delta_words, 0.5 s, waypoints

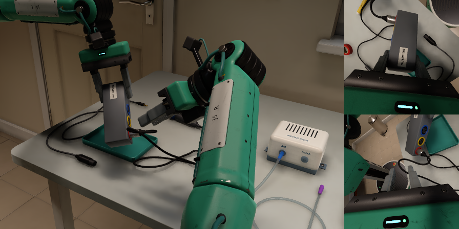R -33 339 622, -73 64 26, 55 32 77, 30. L -127 363 784, 23 96 -17, -97 23 3, 55. Camera 537, 1 46 89, 100 -3 0

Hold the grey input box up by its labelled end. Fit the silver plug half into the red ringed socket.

R right 0 L left 24 down 33 away 35 tipnear 21 ccw 26 tipright 3 close 10
